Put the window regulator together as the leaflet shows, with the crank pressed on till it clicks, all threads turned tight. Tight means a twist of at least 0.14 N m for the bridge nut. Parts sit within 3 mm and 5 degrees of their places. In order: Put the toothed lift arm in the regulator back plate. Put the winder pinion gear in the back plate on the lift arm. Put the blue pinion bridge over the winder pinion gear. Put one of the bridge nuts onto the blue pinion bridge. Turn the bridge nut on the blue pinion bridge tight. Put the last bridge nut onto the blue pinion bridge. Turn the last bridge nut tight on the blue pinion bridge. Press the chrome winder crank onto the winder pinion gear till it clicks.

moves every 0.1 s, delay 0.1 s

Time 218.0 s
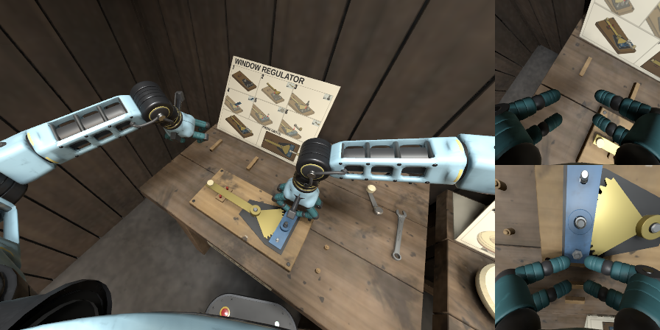C551 R531632316500600500412500547015t519484609i519516609m481515609r481485609e595550283 L452610369512587548599492490040t519528612i519472612m481472612r481528612e388567291

R500500499
hold
hold
Re498495501
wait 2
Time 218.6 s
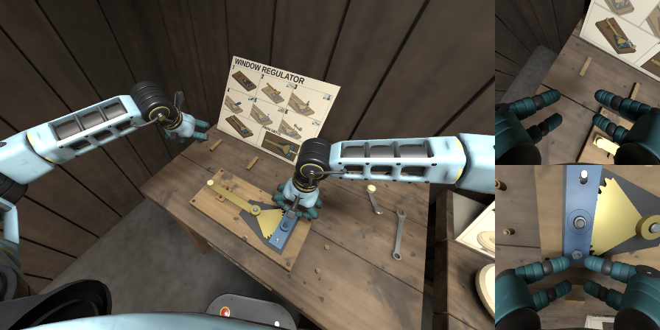C551 R531633316500600500412500547015t519484609i519516609m481515609r481485609e595550284 L452610369512587548599492490040t519528612i519472612m481472612r481528612e388567291

hold
Rt500505500i500495500m500495500r500505500
hold
Rt500505500i500495500m500495500r500505500
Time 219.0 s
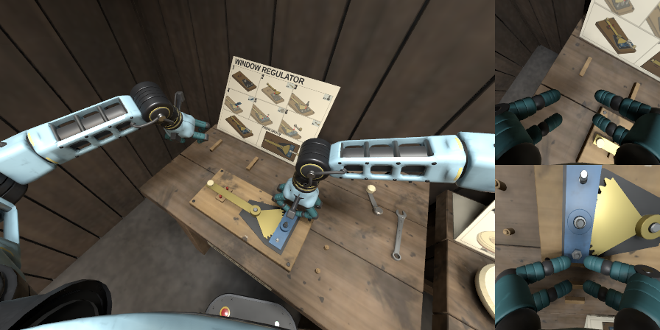C551 R531633316500600500412500547011t519486609i519514609m481513609r481486609e594549284 L452610369512587548599492490040t519528612i519472612m481472612r481528612e388567291

Rt500505500i500495500m500495500r500505500
Rt500505500i500495500m500495500r500505500
Rt500505500i500495500m500495500r500505500
Rt500503500i500497500m500498500r500503500
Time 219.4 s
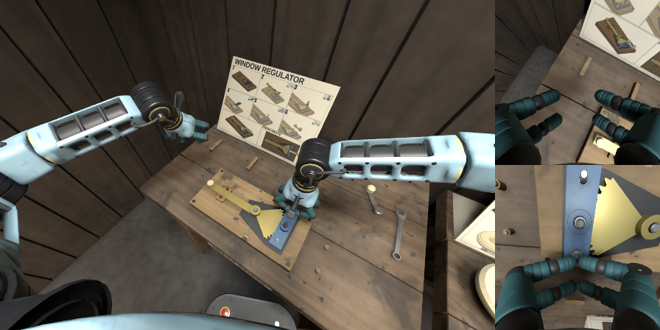C551 R531633316500600500412500547000t519493609i519508609m481508609r481492609e594549284 L452610369512587548599492490040t519528612i519472612m481472612r481528612e388567291

Rt500505496i500493495m500493495r500507495
Rt500507494i500489491m500489491r500511491
Rt500504497i500493496m500494496r500506496
Rt500501500i500498499m500498499r500502499
Ri500499499m500499499r500501499
Rt500500499
hold
hold
Rm500499499r500501499
Ri500499499
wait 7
Rt500500499i500499499m500499499r500501499
Rt500496501i500503500m500503500r500497500
Rt500492501i500507500m500507500r500493500
Rt500492501i500508501m500508501r500492501
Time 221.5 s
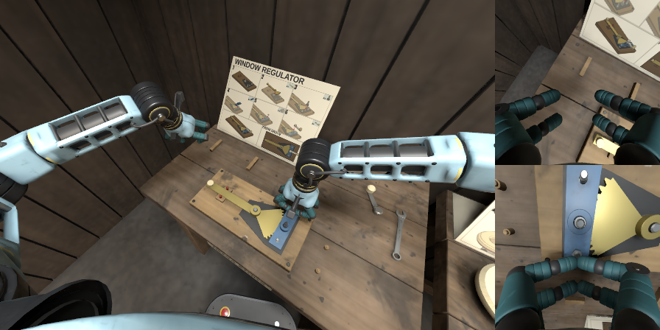C551 R531633316500600500412500547000t519492609i519508609m481508609r481492609e594549284 L452610369512587548599492490040t519528612i519472613m481472612r481528612e388567291

Rm500506500r500494500
hold
hold
Rt500501500
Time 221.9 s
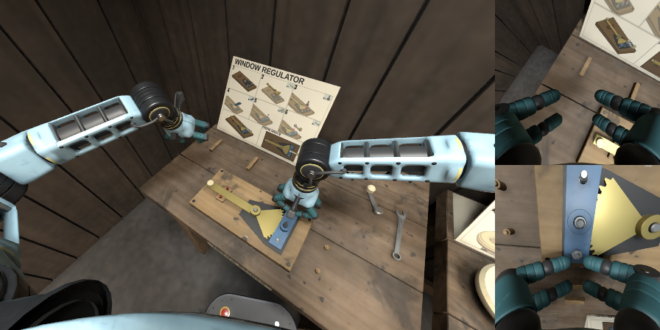C551 R531633316500600500412500547013t519486609i519515610m481515609r481485609e594549284 L452610369512587548599492490040t519528612i519472612m481472612r481528612e388567291

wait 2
Rt500505500i500495500m500495500r500505500
Rt500505500
Rt500505499i500495499
Rt500505499i500494499m500495500r500505500
Rt500505500i500495500m500495500r500505500
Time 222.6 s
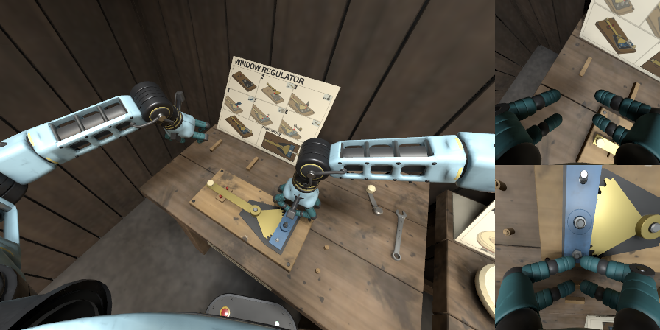C551 R531633316500600500412500547003t519491609i519510609m481510609r481490609e594549284 L452610369512587548599492490040t519528612i519472612m481472612r481528612e388567291

Rt500504500i500495500m500495500r500505500
Rt500500501i500499500m500499500r500501500
Rt500502499i500497498m500497499r500503499
Rm500497498r500503498
hold
Ri500497498
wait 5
Rm500498498r500502498
Rt500501499
hold
hold
Ri500498498
hold
hold
Rt500501499m500499499
Rr500501499
hold
hold
Rt500500499i500499499m500499499r500501499
Rt500496500i500503500m500503500r500497500
Rt500491500i500508500m500507500r500493500
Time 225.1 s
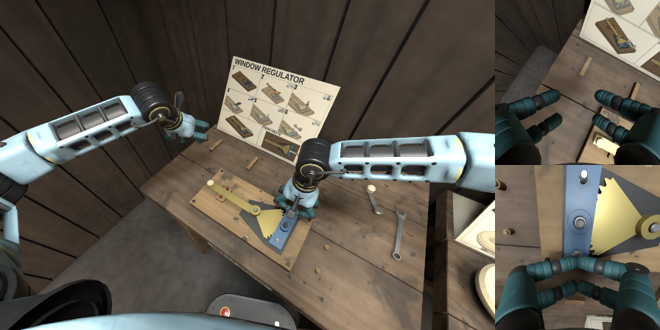C551 R531633316500600500412500547000t519494609i519507609m481507609r481493609e594549284 L452610369512587548599492490040t519528612i519472612m481472612r481528612e388567291

Rt500491500i500508500m500508500r500492500
hold
Rt500498500
hold
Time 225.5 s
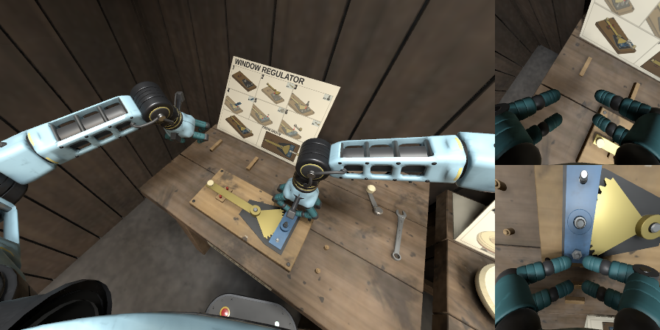C551 R531633316500600500412500547013t519485609i519514609m481514609r481486609e594549284 L452610369512587548599492490040t519528612i519472612m481472612r481528612e388567291

hold
Rt500501500i500499500
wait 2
Rt500505500i500495500m500495500r500505500
hold
Rt500505500i500495500
Rt500505500i500495500m500495500r500505500
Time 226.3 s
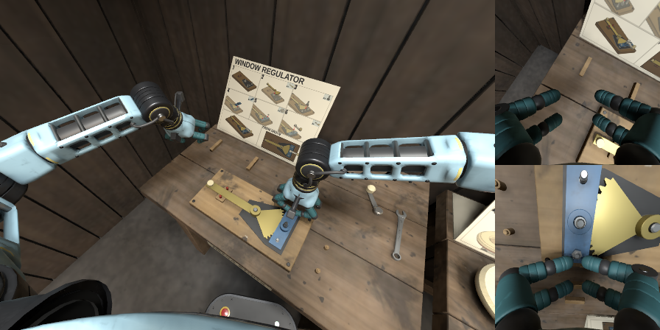C551 R531633316500600500412500547007t519489609i519512609m481512609r481488609e594549284 L452610369512587548599492490040t519528612i519472612m481472612r481528612e388567291

Rt500505500i500495500m500495500r500505500
Rt500505500i500495500r500505500
Rt500501500i500498500r500502500
Rt500502499i500497498m500498499r500502499
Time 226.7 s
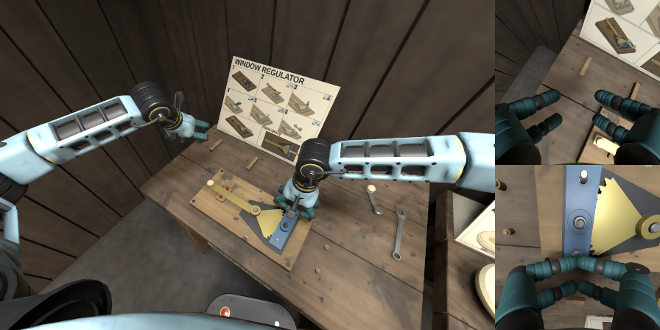C551 R531633316500600500412500547000t519494609i519507610m481507609r481493609e594549284 L452610369512587548599492490040t519528612i519472612m481472612r481528612e388567291

Ri500496497m500497498r500502498
hold
hold
Ri500497498r500502499
Rm500498499
hold
hold
Ri500498498
Rt500501499
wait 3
Rt500501499
hold
hold
Rt500500499i500499499m500499499r500501499
Rt500496500i500503500m500503500r500497500
Rt500492500i500508500m500507500r500493500
Rt500491500i500509500m500508500r500492500
Rt500494500r500494500
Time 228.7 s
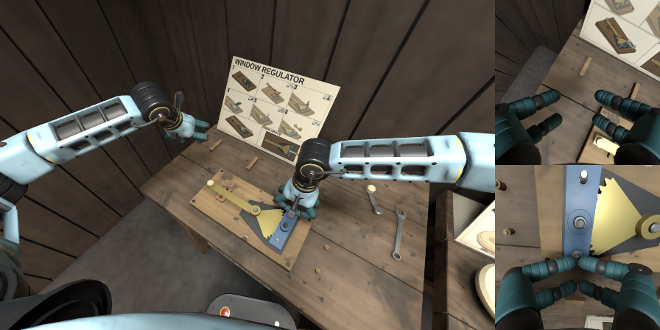C551 R531633316500600500412500547006t519489609i519511609m481510609r481490609e594549284 L452610369512587548599492490040t519528612i519472612m481472612r481528612e388567291

Ri500503500
Rm500501500
hold
Rt500501500i500499500
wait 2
R501499498500503500500
R501499498500506500500
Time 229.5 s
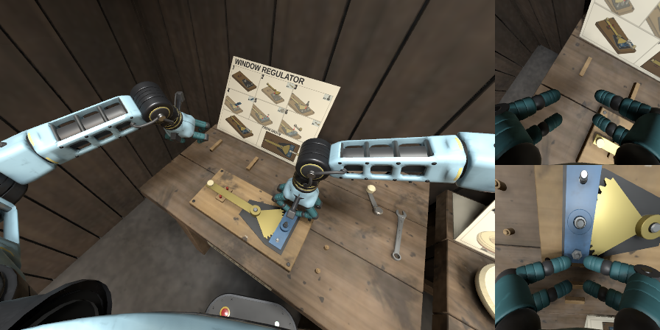C551 R531633316500600500412500547013t519485609i519515609m481515609r481485609e594549284 L452610369512587548599492490040t519528612i519472612m481472612r481528612e388567291

R502499498500509500500
R502500498500510500500
R502500498500510500500
R502500498500510500500
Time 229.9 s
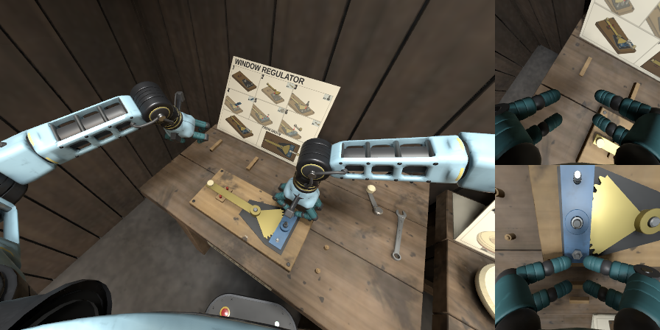C551 R531633315500600500417500555013t519485609i519514609m481515609r481485609e595549283 L452610369512587548599492490040t519528612i519472612m481472612r481528612e388567291

R502499498501510500500e499497500
R502499498501510500500
hold
R500499499500503500500
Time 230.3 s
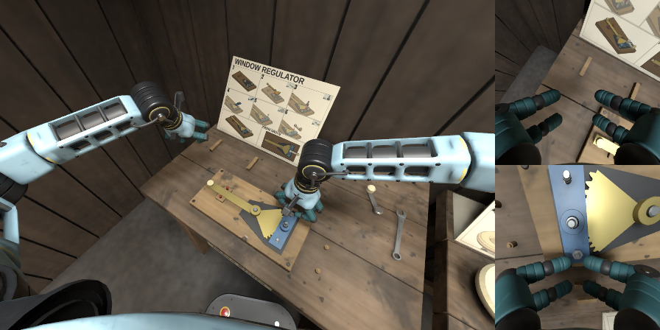C551 R532633315500600501424500565013t519485609i519514609m481515609r481485609e595548283 L452610369512587548599492490040t519528612i519472612m481472612r481528612e388567291

R500500499
hold
hold
R501499498500504500500
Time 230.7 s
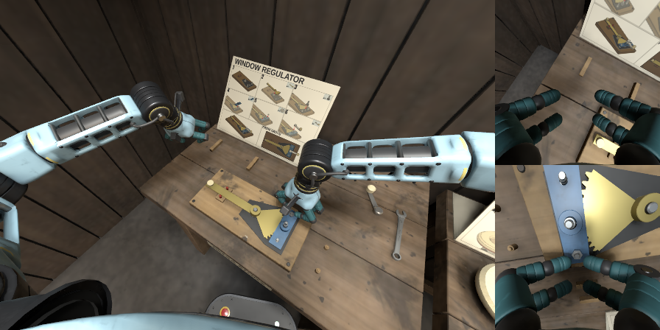C551 R532633315500600500426500567013t519485609i519514609m481515609r481485609e595548283 L452610369512587548599492490040t519528612i519472612m481472612r481528612e388567291

R502499498500508500500
R502499498500511500500
R502500497500512500500
R502500497500513500500
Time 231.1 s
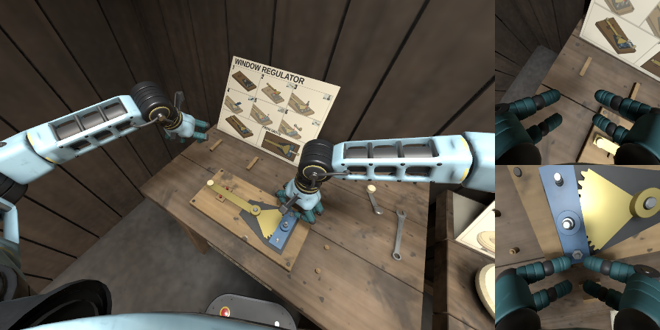C551 R532632315500600500431500573013t519485609i519514609m481515609r481485609e595548283 L452610369512587548599492490040t519528612i519472612m481472612r481528612e388567291

R502500497500513500500
R502499498500512500500
R501499498500512500500
R501500497500512501500
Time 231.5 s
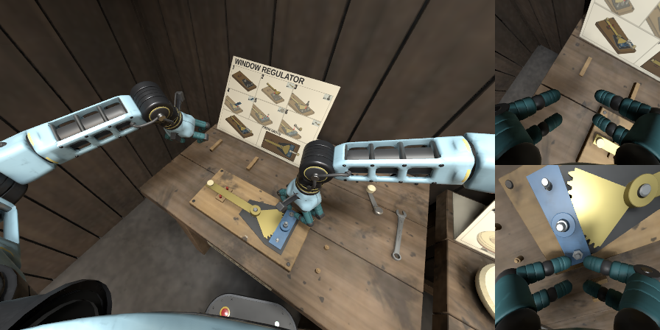C551 R533633314500600500443500582013t519485609i519514609m481515609r481485609e596548283 L452610369512587548599492490040t519528612i519472612m481472612r481528612e388567291

R501500497500512501500
R502500497501512500500
R501499497501512500500
R501499497500512500500
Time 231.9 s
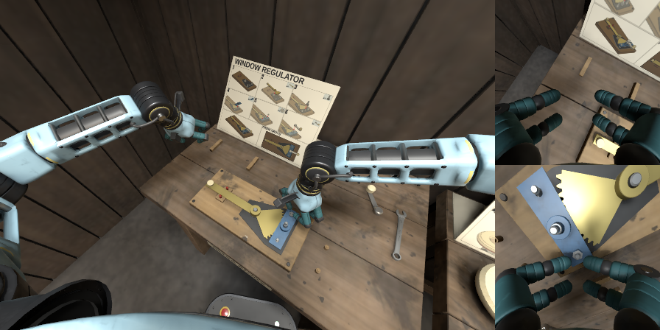C551 R533633313500600500458500591013t519485609i519514609m481515609r481485609e597548282 L452610369512587548599492490040t519528612i519472612m481472612r481528612e388567291

R501499497500512500500
R501500497500512500500
R501500497500511500500
R501500498500508500500
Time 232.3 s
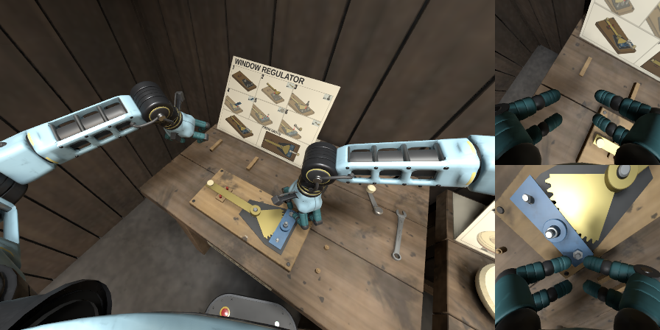C551 R533633313500600501472500596013t519485609i519514609m481515609r481485609e597548282 L452610369512587548599492490040t519528612i519472612m481472612r481528612e388567291

hold
hold
hold
R501499498500504500500
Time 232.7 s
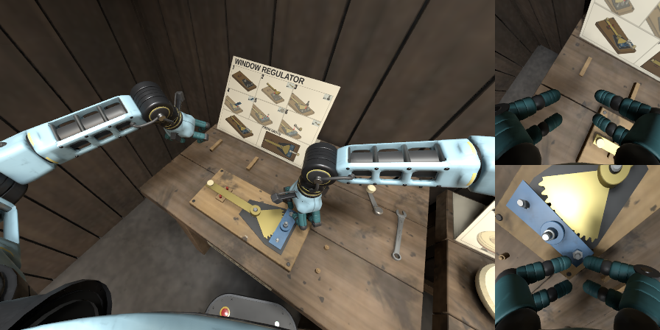C551 R533633313500600500477500597013t519485609i519514609m481515609r481485609e597548282 L452610369512587548599492490040t519528612i519472612m481472612r481528612e388567291

R501499498500508500500e499496500
R501499497500511500500
R500500497500511500500
R500500496500512500500
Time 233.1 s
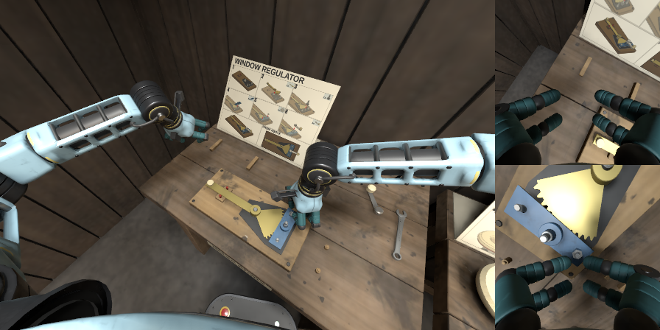C551 R533632312500600500487500599013t519485609i519514609m481515609r481485609e597547282 L452610369512587548599492490040t519528612i519472612m481472612r481528612e388566291

R500500497500512500500
R501500497500512500500
R501500497500512500500
R501500497500512500500
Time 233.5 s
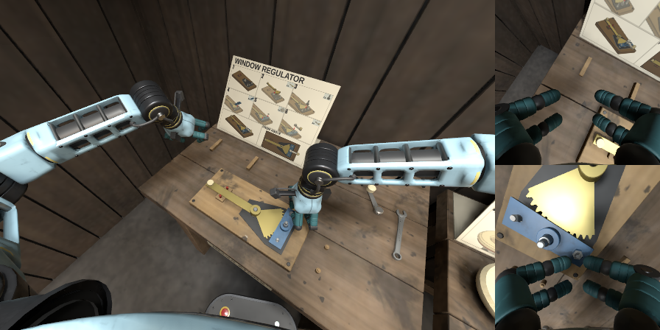C551 R533632311500600500501500600013t519485609i519514609m481515609r481485609e597547282 L452610369512587548599492490040t519528612i519472612m481472612r481528612e388566291

R500499497500512500500
R500499497500511500500
R500499497500511500500
hold
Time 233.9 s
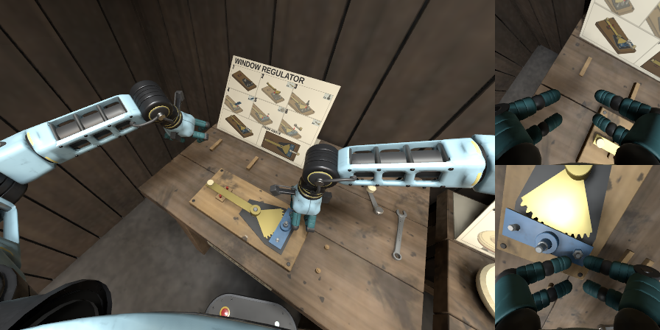C551 R533632311500600500516500599013t519485609i519514609m481515609r481485609e597547281 L452610369512587548599492490040t519528612i519472612m481472612r481528612e388566291

R500500499501504500500
hold
hold
hold
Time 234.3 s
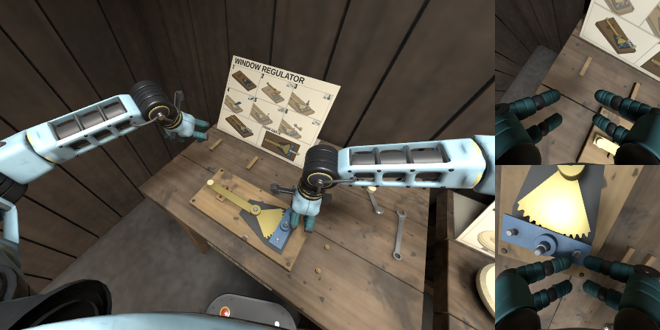C551 R533632311500600501521499598013t519485609i519514609m481515609r481485609e597547281 L452610369512587548599492490040t519528612i519472612m481472612r481528612e388566291

Rt500499500i500501500m500501500r500499500
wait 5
R501499498
R501497498
R501494499
R500492499
R500493500500498501500
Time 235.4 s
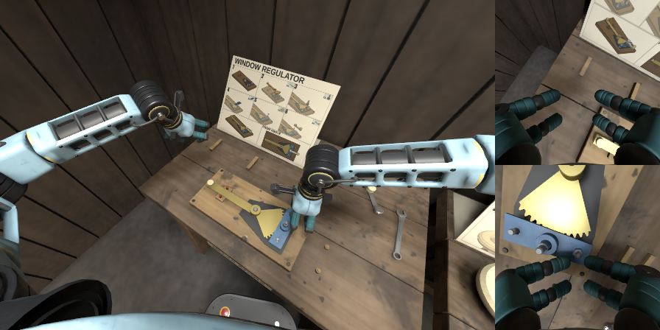C551 R533631310500600501521499598015t519484609i519515609m481516609r481484609e598546281 L452610369512587548599492490040t519528612i519472612m481472612r481528612e388566291

R501501501499488501500
R501509503499476501500
R501510505499462500500
R500505507500452500500e496503504
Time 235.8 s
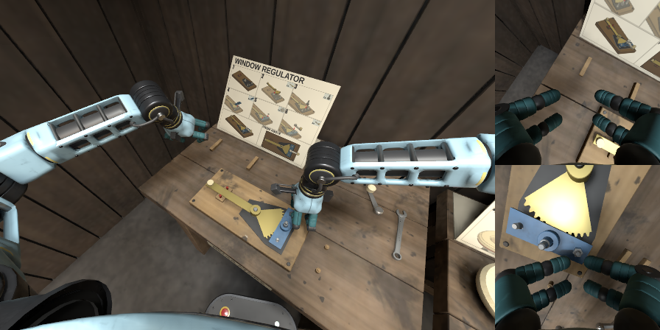C551 R533632311499600500503500600015t519484609i519515609m481516609r481484609e597548281 L452610369512587548599492490040t519528612i519472612m481472612r481528612e388566291

R498501508500446500500e495498504
R496499507501443501500
R495499506501443501500
R495498505501447500500
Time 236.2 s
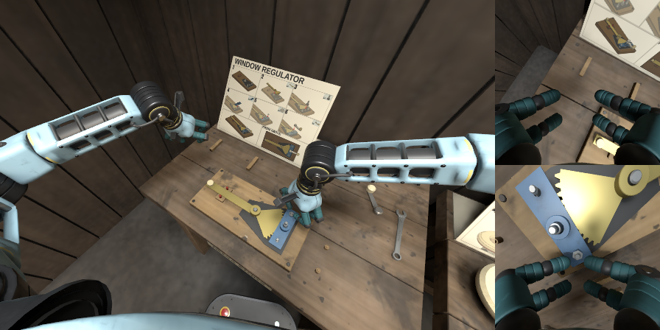C551 R532633314499600499441500581015t519484609i519515609m481516609r481484609e596548283 L452610369512587548599492490040t519528612i519472612m481472612r481528612e388566291

R496499504500461500500
R497499501500479500500
hold
hold
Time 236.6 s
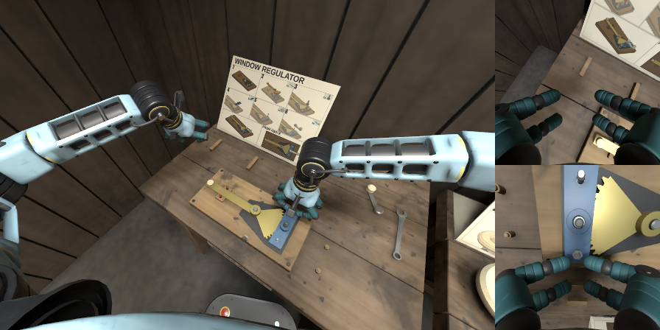C551 R531632316499600499412500548015t519484609i519515609m481516609r481484609e594548283 L452610369512587548599492490040t519528612i519472612m481472612r481528612e388566291

hold
hold
R502499500501500500500
hold
hold
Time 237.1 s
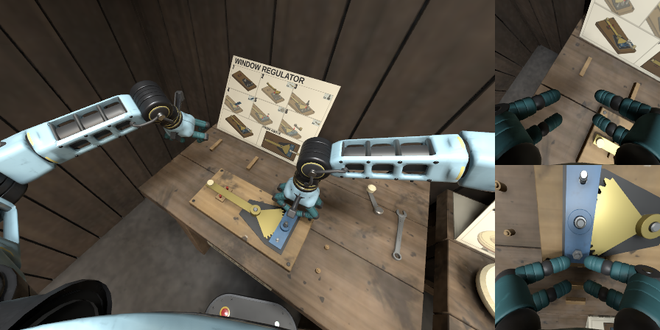C551 R531632316499600500412500548015t519484609i519515609m481516609r481484609e595548283 L452610369512587548599492490040t519528612i519472612m481472612r481528612e388566291

hold
Rt500505500i500495500m500495500r500505500
hold
Rt500505500i500495500m500495500r500505500
Rt500505500i500495500m500495500r500505500
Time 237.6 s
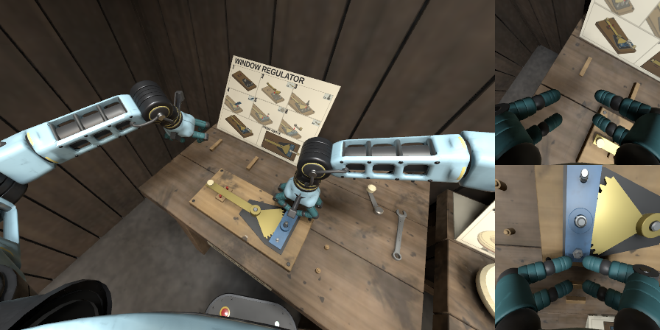C551 R531632316499600500412499548009t519488609i519513609m481513609r481487609e595548283 L452610369512587548599492490040t519528612i519472612m481472612r481528612e388566291

Rt500505500i500495500m500495500r500505500
Rt500505500i500495500m500495500r500505500
Rt500504500i500495500m500495500r500505500
Rt500504497i500493495m500493495r500507495
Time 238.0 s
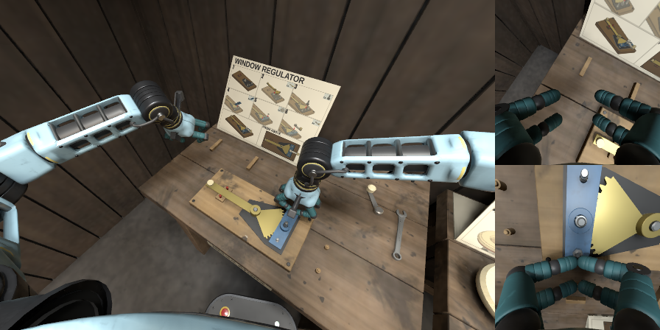C551 R531632316499600500412499548000t519493609i519507609m481507609r481492609e595548283 L452610369512587548599492490040t519528612i519472612m481472612r481528612e388566291

Rt500502498i500496497m500496497r500504497
Rm500497498r500503498
Rt500502499i500497498
Rt500502499m500498498r500502498
Ri500498498m500498498r500502498
Rt500501499
hold
hold
hold
hold
Ri500498498
Rt500501499m500499498r500501498
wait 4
Rt500500499i500500499m500499500r500501500
Rt500495500i500504500m500504501r500497501
Rt500491500i500508500m500508501r500492501
Rt500491501i500509501m500509501r500491501
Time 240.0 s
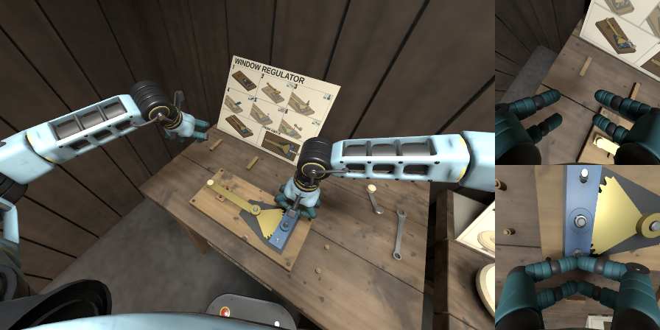C551 R531632316499600500412499548001t519491608i519508609m481508609r481492609e595548283 L452610369512587548599492490040t519528612i519472612m481472612r481528612e388566291

hold
Ri500503500m500503500r500497500
Rt500499500
Rt500501500
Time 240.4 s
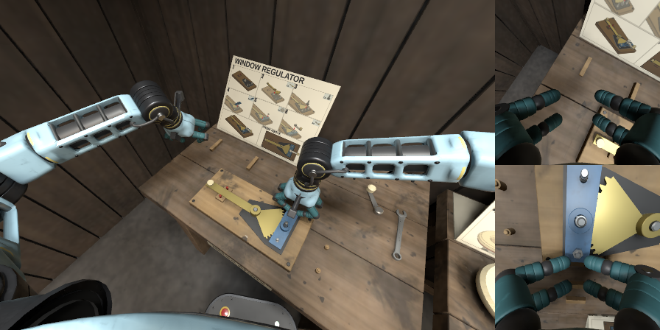C551 R531632316499600500412499548015t519485609i519516609m481515609r481485609e595548283 L452610369512587548599492490040t519528612i519472612m481472612r481528612e388566291

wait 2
Rt500505500i500495500m500495500r500505500
Rt500505500
Rt500505500i500495500m500495500r500505500
Rt500505500i500495500m500495500r500505500
Rt500505500i500495500m500495500r500505500
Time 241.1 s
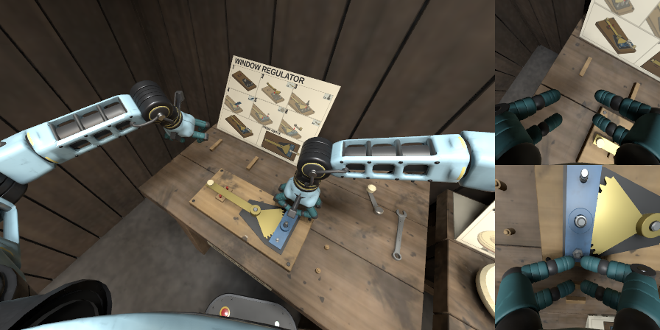C551 R531632316499600500412499548005t519490609i519511609m481511609r481489609e595548283 L452610369512587548599492490040t519528612i519472612m481472612r481528612e388566291

Rt500505500i500495500m500495500r500505500
Rt500502500i500497500m500497500r500503500
Rt500505497i500493495m500493495r500507495
Rt500503498i500496497m500496497r500504497
Rt500502498i500497498m500497498r500503498
hold
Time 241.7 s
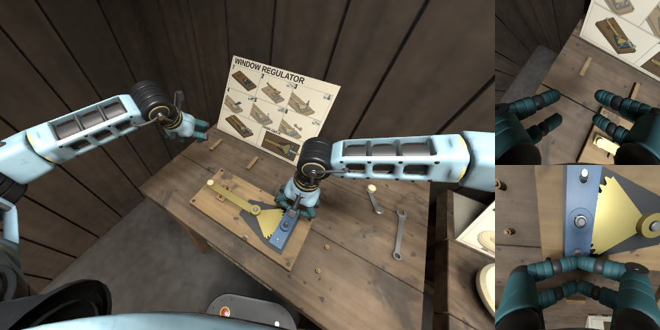C551 R531632316499600500412499548000t519494609i519507609m481506609r481494609e595548283 L452610369512587548599492490040t519528612i519472612m481472612r481528612e388566291

Rt500501499m500498499r500502499
Ri500498498r500502498
Rm500498498
Rt500501499r500502498
hold
hold
Ri500498499m500499499
Rt500501499r500501499
Ri500499499
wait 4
Rt500500499i500499499m500499499r500501499
Rt500496500i500503500m500503500r500497500
Rt500491500i500507500m500508500r500493500
Rt500491500i500508500m500508500r500492500
hold
hold
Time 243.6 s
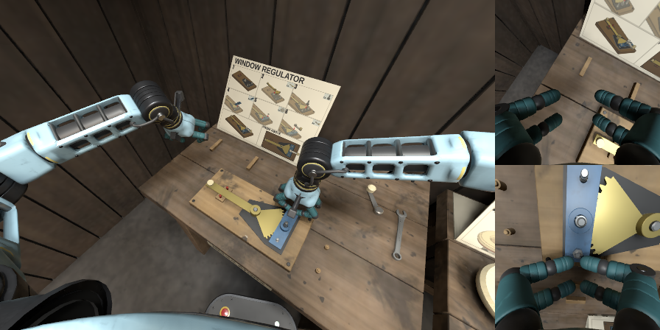C551 R531632316499600500412499548009t519487609i519512609m481512609r481488609e595548283 L452610369512587548599492490040t519528612i519472612m481472612r481528612e388566291

hold
Rt500501500
Ri500499500
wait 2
Rt500504500i500495500m500495500r500505500
hold
Rt500504500i500495500m500495500r500505500
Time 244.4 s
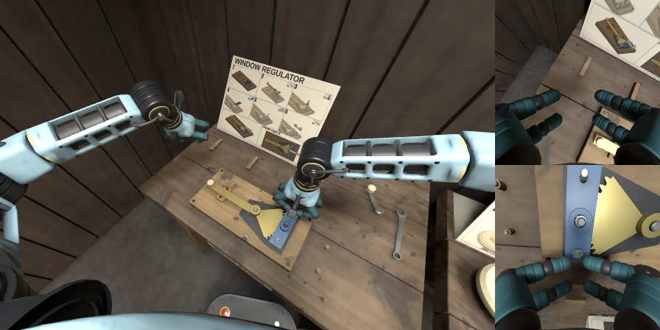C551 R531632316499600500412499548012t519486608i519514609m481514609r481486609e595548283 L452610369512587548599492490040t519528612i519472612m481472612r481528612e388566291

Rt500504500i500495500m500495500r500505500
Rt500504500i500495500m500495500r500505500
Rt500504500i500495500m500495500r500505500
Rt500504500m500496500r500504500
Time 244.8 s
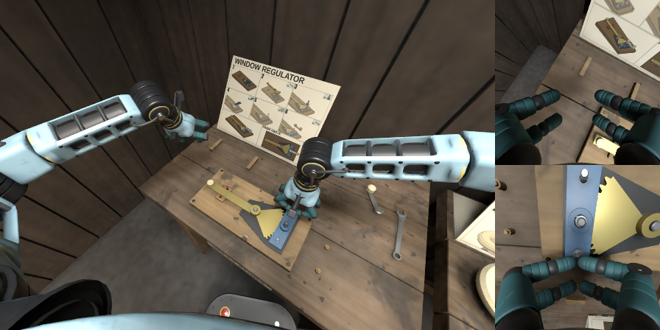C551 R531632316499600500412499548000t519491608i519508609m481508609r481492609e595548283 L452610369512587548599492490040t519528612i519472612m481472612r481528612e388566291

Rt500502499i500497498m500497498r500503498
Rt500504497i500493495m500493495r500507495
Rt500501499i500497498m500497498r500503498
hold
hold
hold
Rm500498498r500502498
Rt500501499i500498498
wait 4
Ri500499498m500498498r500502498
hold
Rt500500499m500499498
Ri500498499r500501499
hold
Rt500501500r500501499
Rm500498499
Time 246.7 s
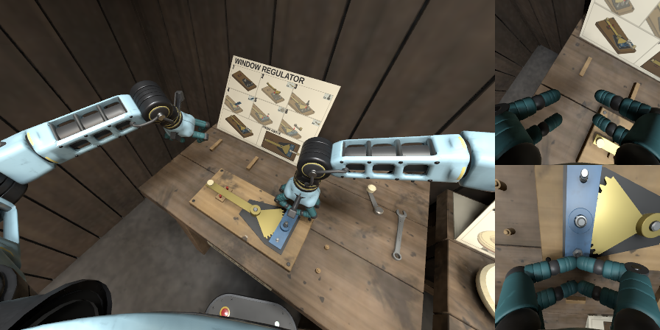C551 R531632316499600500412499548000t519493608i519506608m481507608r481493609e595548283 L452610369512587548599492490040t519528612i519472612m481472612r481528612e388566291

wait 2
Rt500499500i500501500m500501500r500499500
Rt500495500i500506500m500506500r500494500
Rt500492501i500509501m500509501r500491501
hold
Rr500495500
Rt500499500i500502500m500502500r500498500
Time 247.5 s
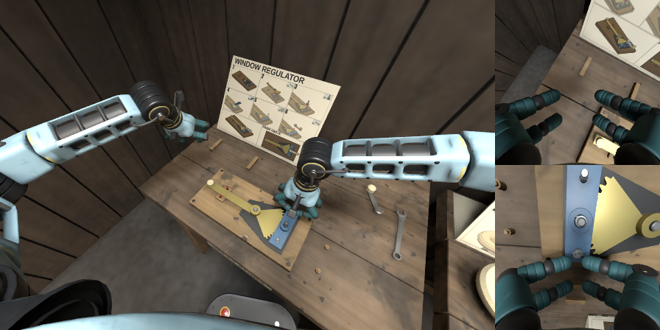C551 R531632316499600500412499548012t519485609i519514609m481514609r481486609e595548283 L452610369512587548599492490040t519528612i519472613m481472612r481528612e388566291

hold
hold
Rm500499500r500501500
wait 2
R501500498500503500500
R501500498500507500500e498497501
R502500498500510500500
R502499498500510500500
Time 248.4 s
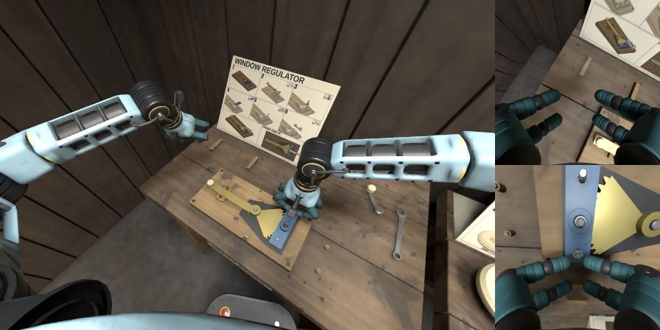C551 R531632316499600500414500551014t519485609i519515609m481515609r481485609e595548283 L452610369512587548599492490040t519528612i519472612m481472612r481528612e388566291

R502499498500510500500
R502499498500510500500
R502500498500510500500
R501500498500509500500
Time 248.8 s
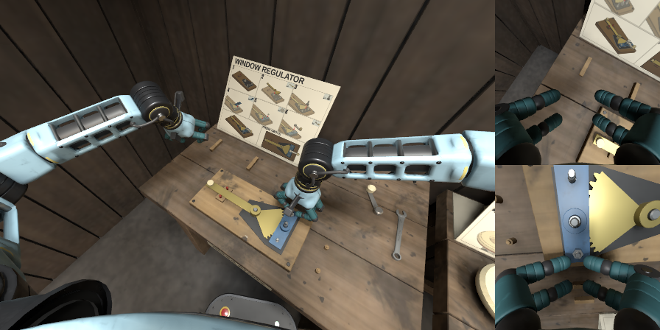C551 R532632315499600500421500561014t519485609i519515609m481515609r481485609e595547283 L452610369512587548599492490040t519528612i519472612m481472612r481528612e388567291

R501500498500506500500
R501499498500503500500
hold
hold
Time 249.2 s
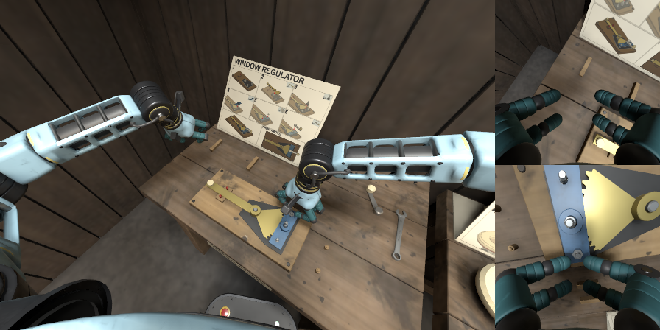C551 R532632315500600500427500568014t519485609i519515609m481515609r481485609e595547283 L452610369512587548599492490040t519528612i519472612m481472612r481528612e388567291

hold
R501500499500504500500
R501500498500508500500
R502500498500512500500
R502500497500512500500
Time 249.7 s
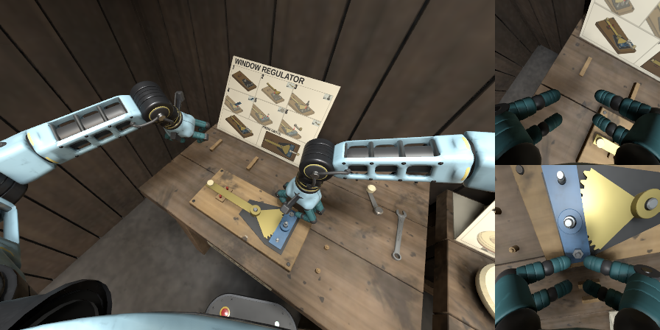C551 R532632315500600500431500572014t519485609i519515609m481515609r481485609e596547283 L452610369512587548599492490040t519528612i519472612m481472612r481528612e388567291

R502499497500512500500
R501499497500512500500
R501499498500512500500
R501500498500512500500
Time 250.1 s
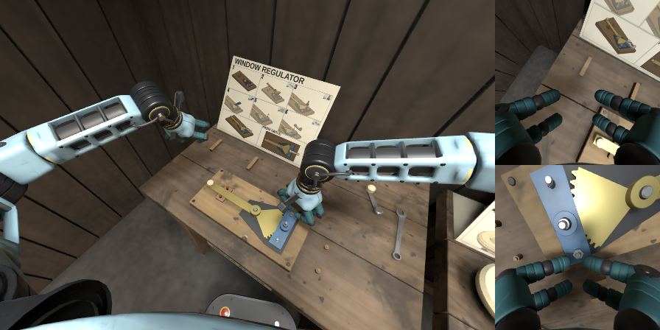C551 R533632314500600500441500581014t519485609i519515609m481515609r481485609e596547282 L452610369512587548599492490040t519528612i519472612m481472612r481528612e388567291

R502500497500512500500
R502500497500512500500
R502499497500512500500
R501499497500512500500
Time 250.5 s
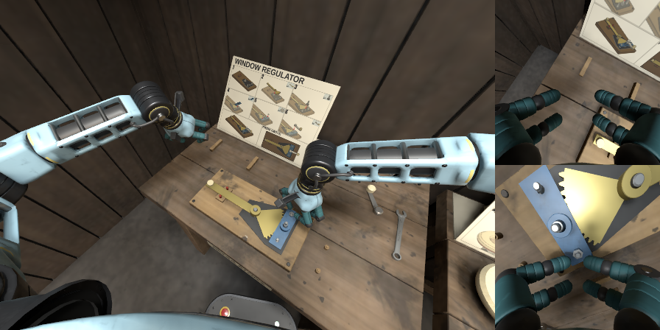C551 R533632314500600500455500589014t519485609i519515609m481515609r481485609e597548282 L452610369512587548599492490040t519528612i519472612m481472612r481528612e388567291

R501499497500512500500
R501500497500512500500
R501500497500512500500
R501500497500512500500
